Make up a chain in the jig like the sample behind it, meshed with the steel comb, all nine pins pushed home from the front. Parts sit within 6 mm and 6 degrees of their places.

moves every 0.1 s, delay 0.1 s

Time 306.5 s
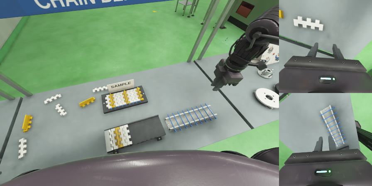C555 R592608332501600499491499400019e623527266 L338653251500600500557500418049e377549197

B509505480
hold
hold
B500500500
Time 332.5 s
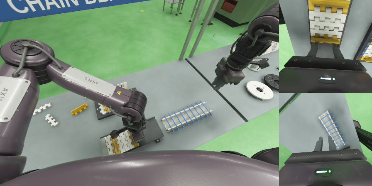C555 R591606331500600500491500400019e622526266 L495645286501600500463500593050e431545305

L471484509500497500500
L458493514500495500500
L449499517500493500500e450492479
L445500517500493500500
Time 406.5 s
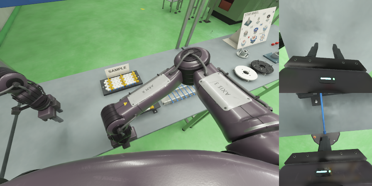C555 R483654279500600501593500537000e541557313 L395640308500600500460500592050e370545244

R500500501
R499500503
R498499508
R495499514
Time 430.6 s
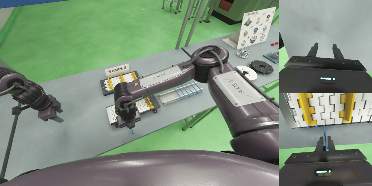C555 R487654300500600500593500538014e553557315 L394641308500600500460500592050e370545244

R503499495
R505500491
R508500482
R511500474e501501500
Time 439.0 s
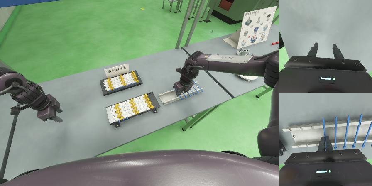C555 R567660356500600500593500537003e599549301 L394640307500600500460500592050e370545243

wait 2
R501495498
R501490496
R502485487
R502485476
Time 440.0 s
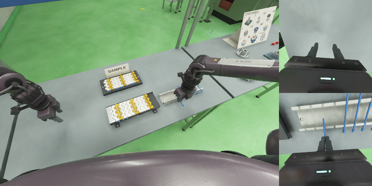C555 R563653337500600501593500537003e609546293 L394640308500600500460500592050e369545243

R465500447e496501504
R463500452
R459500461
R455500472
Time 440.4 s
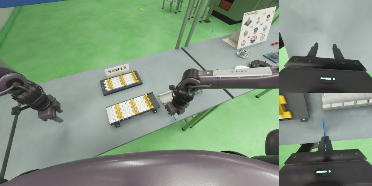C555 R547654315500600500593500537003e609547294 L394640308500600500460500592050e370545243

R452500478
R452500480e458506528
R452500479e453507525
R452499479e452507522
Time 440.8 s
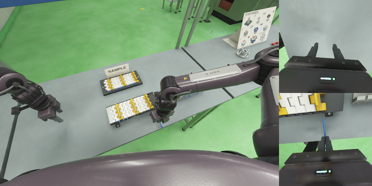C555 R525654305500600500593500537003e593550305 L394640308500600500460500592050e370545243

R452499480
R453499482
R459499485500499500500
R466500489
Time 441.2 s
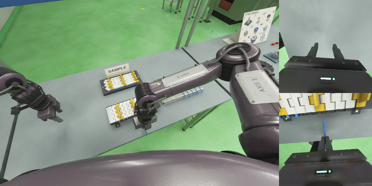C555 R504654297500600500593500537003e571554314 L394640308500600500460500592050e370545243

R478500493
R490499496
R498499499
hold
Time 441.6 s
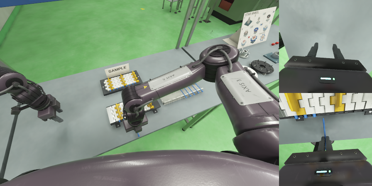C555 R495654295500600500593500537003e560556315 L395640308500600500460500592050e370545243

hold
hold
hold
hold
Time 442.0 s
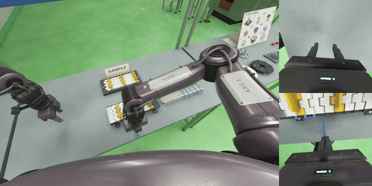C555 R495654295500600500593500537003e560556315 L394640308500600500460500592050e370545243

hold
R500500502
R499500504
R498500505
R498499506
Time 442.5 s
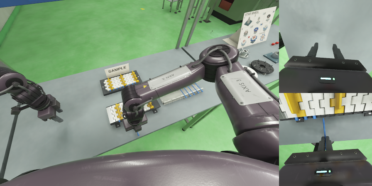C555 R495654296500600500593500538003e560556315 L394640308500600500460500592050e370545243

R498499505
R499499503
R500500502
hold
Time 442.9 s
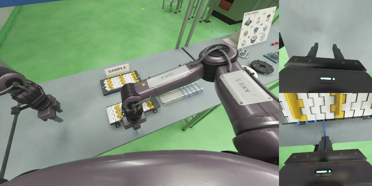C555 R494654298500600500593500538003e559556315 L394640308500600500460500592050e370545243

hold
R499500503
R498499506
R498499507
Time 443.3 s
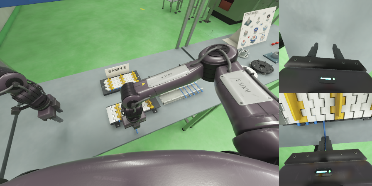C555 R493654299500600500593500537003e559556315 L394640308500600500460500592050e370545243

R498499507501500501511
hold
hold
R500500502
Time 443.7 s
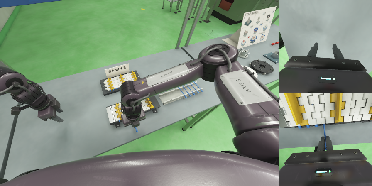C555 R493654301500600500593500537013e559556315 L394640308500600500460500592050e370545244

R501500499
R502499495
R504499491
R508500482
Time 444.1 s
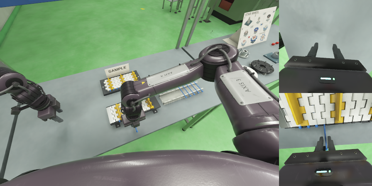C555 R493654300500600500593500537014e559555315 L394640308500600500460500592050e370545243

R512500473
R513500470
R513500471
R509500479
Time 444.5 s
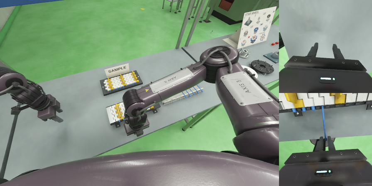C555 R497654290499600500593500538014e561557315 L394640308500600500460500592050e370545243

R505500489
R503500495
hold
R501500499
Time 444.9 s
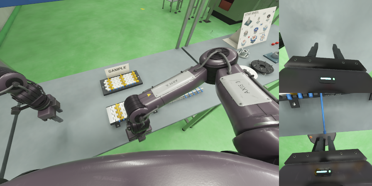C555 R499654285500600500593500537014e561558315 L394640308500600500460500592050e370545243

R501500499500500500486
hold
hold
hold
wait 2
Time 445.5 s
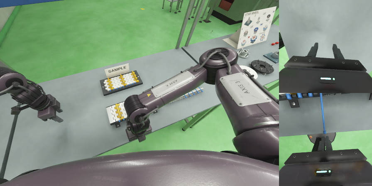C555 R499654285500600500593500537000e561558315 L394640308500600500460500592050e370545243

hold
R500499502
R498499505
R496500511
R494500517e498493501
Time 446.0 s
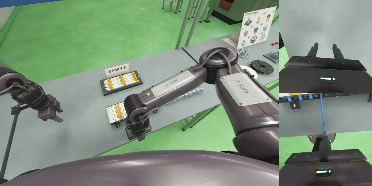C555 R499654286500600500593500537000e561558315 L394640308500600500460500592050e370545243

R492499520e497493501
R491499524
R491500526
R490500526
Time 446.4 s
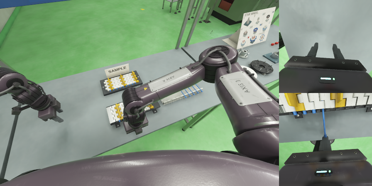C555 R495655295500600499593500538000e560557315 L394640308500600500460500592050e370545244

R490499526
R490498525
R491499525
R492499523
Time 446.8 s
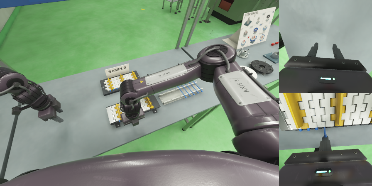C555 R491655304500600499593500538000e558556315 L394641308500600500460500592050e370545244

R494499517
R496499512
hold
hold
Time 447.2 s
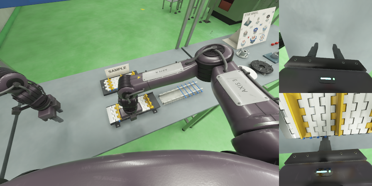C555 R489655310501600498592500538000e555556316 L394640308500600500460500592050e370546244

hold
R500499503
R503498497502501501519
R506494496
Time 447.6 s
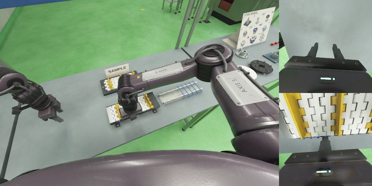C555 R489655310500600499593500538000e556556316 L394641308500600500460500592050e370545245

R511488497
R523477506
R534469515
R543472523
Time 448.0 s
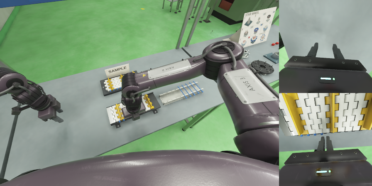C555 R495649310500600500593500537013e563552315 L395641307500600500460500592050e371545243

R548481528e544480490
R550490530500501500500e541486487
R550497529
R550502528
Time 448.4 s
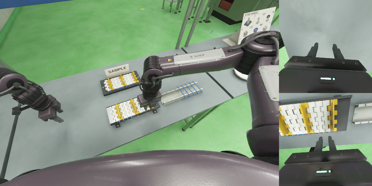C555 R514641322499600500593500537019e582544310 L394641308500600500460500592050e370545243

R550504529
R551508529
R550511529
R550512529
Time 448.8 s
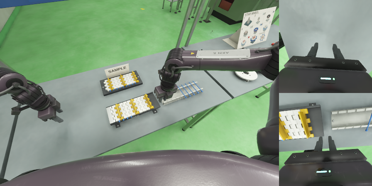C555 R537642335500600500593500537019e597544303 L394640308500600500460500592050e370546243

R550511529e511502492
R550511528e508501494
R549511528e503503498 Le501498504
R544511526
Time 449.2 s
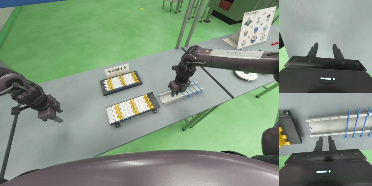C555 R559648349500600500593501537019e603545298 L394640308500600500460500592050e370545243

R537510521
R524507512
R511503506
R504500501
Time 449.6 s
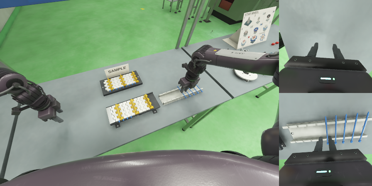C555 R575653358500600500593501537019e603547298 L394641307500600500460500592050e369545243

R501499499
hold
hold
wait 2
R500500499
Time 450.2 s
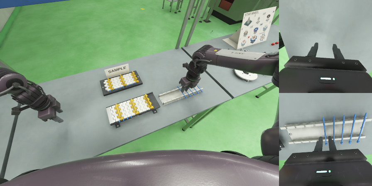C555 R576653359500600500593500537019e603547299 L394641307500600500460500592050e370545243

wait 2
R499502499
R499506499
R500512499
R501516499
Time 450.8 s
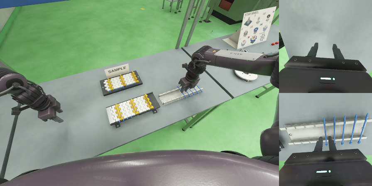C555 R575654359500600500593500537019e602548299 L394641308500600500460500592050e370545243

R501513499
R500507498
R500503499
hold
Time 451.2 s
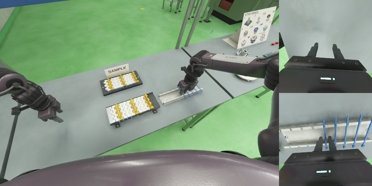C555 R575660359500600500593500537019e601551300 L394641307500600500460500592050e370545243

hold
R500499499500500500481
hold
hold
hold
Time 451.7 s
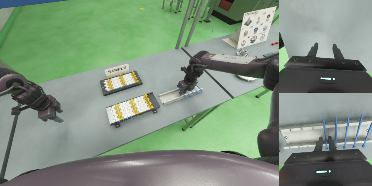C555 R575660359500600500593500537017e601551300 L394641307500600500460500592050e370545243

hold
hold
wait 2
R501494498
R501489495
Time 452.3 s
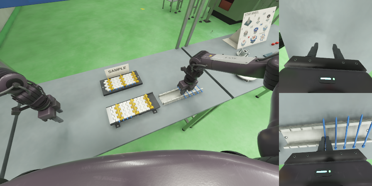C555 R575660359500600500593500537003e601551300 L394641307500600500460500592050e370545243

R502486486
R501486474
R492491461
R483496451
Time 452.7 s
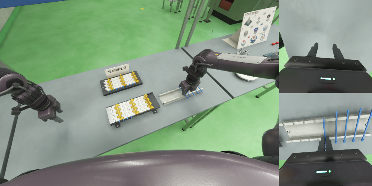C555 R575655353500600500593500537003e606548295 L394641307500600500460500592050e370545243

R474499445e513498486 Le501500504
R467500445e508499491
R463500448e501503499
R461500452e494504508
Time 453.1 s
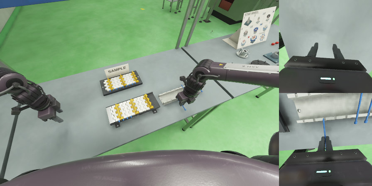C555 R564654330500600501593500536003e613547289 L394640308500600500460500592050e369545243

R457500463e484503518
R454500473
R451499478
R451499479
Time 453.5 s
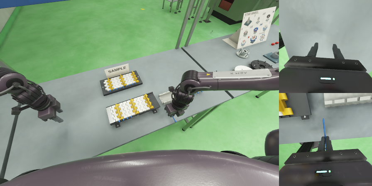C555 R545654314500600500593500536003e607549295 L394640308500600500460500592050e370545244

R451500478
R451500479e455506527
R451499480
R452499482
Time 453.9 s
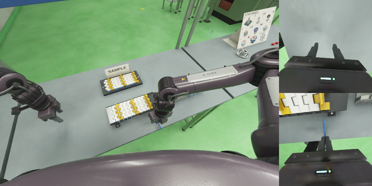C555 R523654304500600500593500537003e589552307 L394640308500600500460500592050e370545243

R457500485
R464500488
R477499492
R489499496
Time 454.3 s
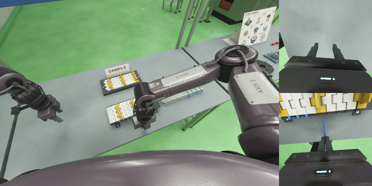C555 R504654298500600500593500537003e570556314 L394640308500600500460500592050e370545243

hold
hold
hold
hold
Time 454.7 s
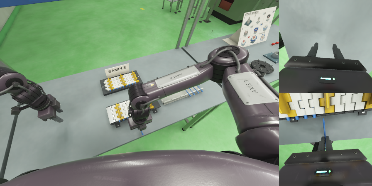C555 R500654297500600500593500536003e566556314 L394640308500600500460500592050e370545243

hold
hold
hold
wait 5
R501500501
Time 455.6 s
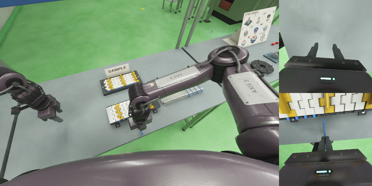C555 R501654297500600500593500537003e566556314 L394640308500600500460500592050e370545243

R501500503501499500500
R500500504
R499500504500499500500
R499499505
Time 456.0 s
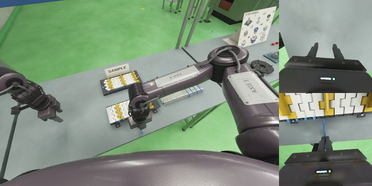C555 R500654299500600500593500538003e566556314 L394640308500600500460500592050e370545243

R499499505
R499499504
hold
R500500501
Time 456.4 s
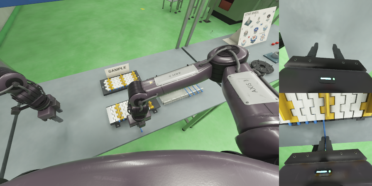C555 R499654301500600500593500538003e566556314 L394640308500600500460500592050e370545243

hold
hold
R500499503
R499499505
R498499507
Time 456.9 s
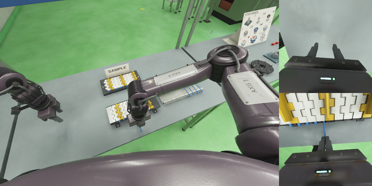C555 R499654302500600500593500538003e565556315 L394640308500600500460500592050e370545243

R498499507501500500511
hold
hold
R500500501
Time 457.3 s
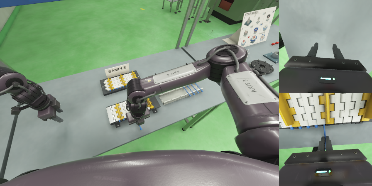C555 R498654304501600500593499538003e565556315 L394640308500600500460500592050e370545243

hold
hold
hold
R503499495
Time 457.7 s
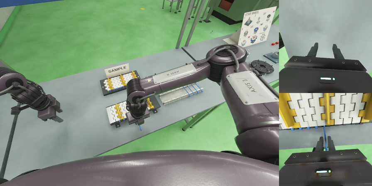C555 R498654304500600501593499538014e565556314 L394640308500600500460500592050e370545243

R504499491
R508500482
R512500473
R513500470
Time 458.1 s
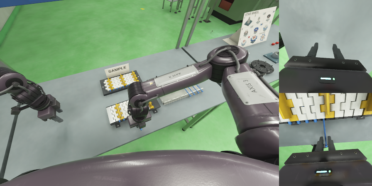C555 R501654298500600501593499538014e566556314 L394640308500600500460500592050e370545243

R512500471
R509500479
R506500488e500499500
R503500495
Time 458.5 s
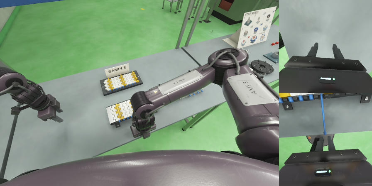C555 R505654288500600501593499538014e567558314 L394640308500600500460500592050e370545243

hold
hold
R501499499500500500486
hold
hold
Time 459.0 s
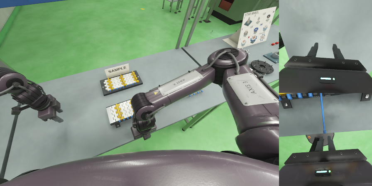C555 R505654287500600501593499538014e567558314 L394640308500600500460500592050e370545243

hold
hold
hold
R500500500
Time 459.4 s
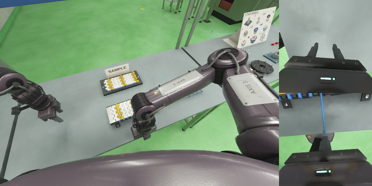C555 R505654287501600501593499538000e567558314 L394640308500600500460500592050e370545243

R499500503
R497500508
R495499514
R493499519
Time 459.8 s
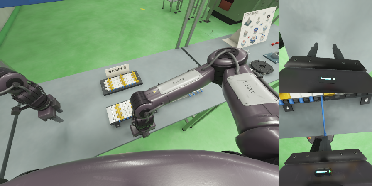C555 R504655290501600501593499538000e567558314 L394640308500600500460500592050e370545243

R492500522
R491500524
R491499524
R491499525
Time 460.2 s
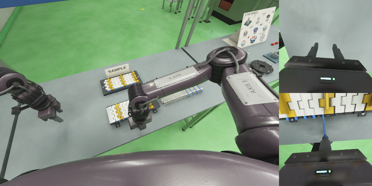C555 R500655299501600500592499538000e565557315 L394640308500600500460500592050e370545244

R491499525
R491499524
R492499524501500501500
R494499520
